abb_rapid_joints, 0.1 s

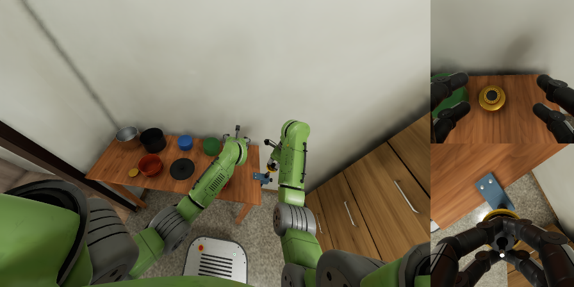R joints 4 -4 59 61 115 154 143, 517 -229 950, 0 0 -100, 84 -54 0, 0, tips 19 -3 146, 18 4 146, -18 3 145, -18 -4 146. L joints -33 -24 74 58 134 74 -79, 601 -25 1014, 78 -5 -62, -6 -100 0, 73, tips 18 45 147, 18 -45 147, -18 -45 146, -18 44 146. Torso joints 755. Base. Head 9 52. Camera 107 10 1596, 61 9 -78, 15 -99 0
T_ROB_R: MoveAbsJ [4.2,-4.2,58.7,60.6,114.9,154.0,143.3], vmax, fine, tool0;
T_ROB_R: g_MoveTo 0.0;
T_ROB_R: Set_thumb [19.0,-2.7,145.6];
T_ROB_R: Set_index [18.4,3.7,145.8];
T_ROB_R: Set_middle [-18.4,2.9,144.8];
T_ROB_R: Set_ring [-18.4,-3.8,145.8];
T_ROB_L: MoveAbsJ [-33.1,-24.1,74.4,58.1,133.6,74.1,-78.9], vmax, fine, tool0;
T_ROB_L: g_MoveTo 73.1;
T_ROB_L: Set_thumb [18.4,44.6,146.7];
T_ROB_L: Set_index [18.4,-44.6,146.7];
T_ROB_L: Set_middle [-18.4,-44.8,146.4];
T_ROB_L: Set_ring [-18.4,44.5,146.4];
Set_torso [755.2];
Set_base [0.0,0.0,0.0];
Set_head [8.6,51.6];

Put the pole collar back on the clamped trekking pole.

T_ROB_R: MoveAbsJ [4.2,-2.7,54.9,63.9,112.4,156.9,156.3], vmax, fine, tool0;
T_ROB_R: g_MoveTo 0.1;
T_ROB_R: Set_thumb [17.9,4.2,142.4];
T_ROB_R: Set_index [18.4,-8.4,139.9];
T_ROB_R: Set_middle [-18.4,-7.4,140.1];
T_ROB_R: Set_ring [-18.4,7.7,139.7];
T_ROB_L: MoveAbsJ [-33.0,-24.0,74.4,58.0,133.6,74.2,-79.0], vmax, fine, tool0;
T_ROB_L: g_MoveTo 73.2;
T_ROB_L: Set_thumb [18.4,44.7,146.7];
T_ROB_L: Set_index [18.4,-44.6,146.5];
T_ROB_L: Set_middle [-18.4,-45.1,146.4];
T_ROB_L: Set_ring [-18.4,44.7,146.2];
Set_base [0.1,-0.1,0.0];
Set_head [8.5,51.6];
